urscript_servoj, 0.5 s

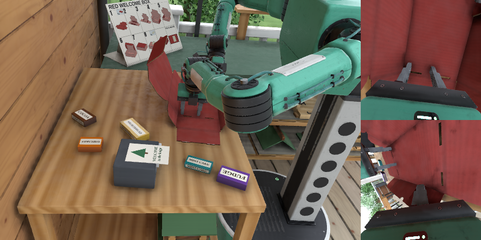R joints 87 60 -121 133 79 -22 70, 377 -113 35, 4 71 -70, -2 -70 -71, 0. L joints 80 36 -100 113 79 -64 -13, 481 60 17, -1 -26 -97, -100 3 0, 50. Torso joints 636. Base. Camera 571 1011 605, -5 -83 -55, -100 0 8
servoj([1.5170, 1.0455, -2.1190, 2.3190, 1.3714, -0.3918, 1.2232]) # right
rq_move(255) # right
servoj([1.3901, 0.6220, -1.7419, 1.9808, 1.3790, -1.1250, -0.2280]) # left
rq_move(138) # left
set_torso([0.636])
set_base([0.000, 0.000, 0.0000])

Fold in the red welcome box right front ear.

servoj([1.5540, 1.1954, -2.0951, 2.2475, 1.8099, -0.4832, 0.7320]) # right
servoj([1.3738, 0.6191, -1.7547, 1.9705, 1.3589, -1.1113, -0.2365]) # left
set_torso([0.635])
set_base([0.000, 0.000, 0.0001])
